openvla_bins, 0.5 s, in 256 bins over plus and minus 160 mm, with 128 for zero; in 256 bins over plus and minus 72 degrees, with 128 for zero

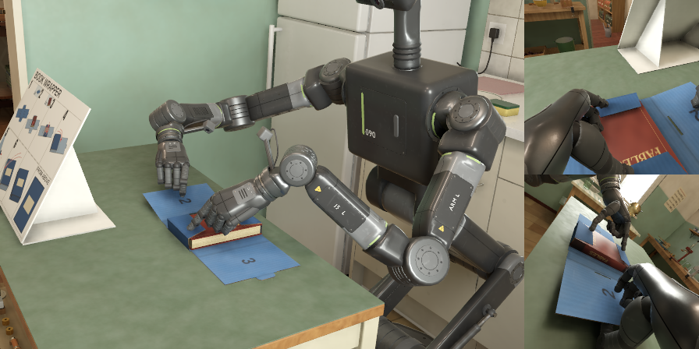R -191 55 1465, 3 100 5, 23 4 -97, 28, tips 16 17 107, 16 76 108, 6 43 74, -10 40 66, -22 39 60. L -91 97 1289, -34 58 75, 86 -14 50, 70, tips 15 9 123, 16 -108 123, 6 -44 74, -10 -40 66, -22 -39 60. Base. Camera 589, 5 -93 -35

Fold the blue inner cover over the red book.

132 115 118 126 126 127 73 128 128 128 128 128 128 128 128 128 128 128 128 128 128 128 128 128 128 128 128 128 183 128 128 128 128 128 128 128 128 128 128 128 128 128 128 128 128 128 128
